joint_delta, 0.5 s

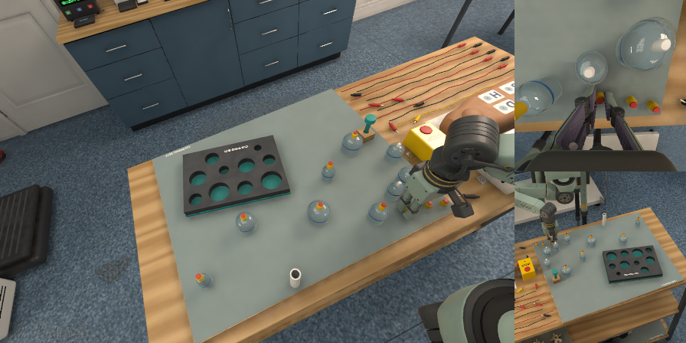R joints 98 97 -70 142 -70 96 -139, 478 -123 31, 0 0 -100, 8 -100 0, 13. Torso joints 571. Base. Camera 296 251 624, 57 -5 -82, -25 -96 -11

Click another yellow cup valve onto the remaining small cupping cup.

R484548589443593538493487 B500500500
